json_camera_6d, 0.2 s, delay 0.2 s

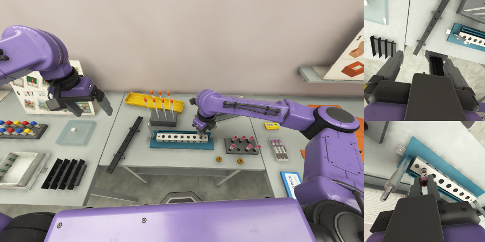R 94 49 631, 0 56 83, -73 57 -38, 17. L -300 -33 452, 0 56 83, 100 -4 3, 94. Base. Head -3 56. Camera 647, 0 -56 -83
{"right": {"position": [0.094, 0.049, 0.631], "rotation": [0.688, 0.601, -0.406, -0.726, 0.571, -0.384], "gripper": 0.017}, "left": {"position": [-0.300, -0.033, 0.452], "rotation": [-0.048, -0.829, 0.557, 0.999, -0.040, 0.027], "gripper": 0.094}, "base": [0.000, 0.000, 0.000], "head": [-0.048, 0.979]}

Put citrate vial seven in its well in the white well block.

{"right": {"position": [0.094, 0.056, 0.641], "rotation": [0.688, 0.602, -0.406, -0.726, 0.570, -0.385], "gripper": 0.012}, "left": {"position": [-0.300, -0.033, 0.452], "rotation": [-0.049, -0.829, 0.556, 0.999, -0.040, 0.028], "gripper": 0.094}, "base": [0.000, 0.000, 0.000], "head": [-0.047, 0.978]}
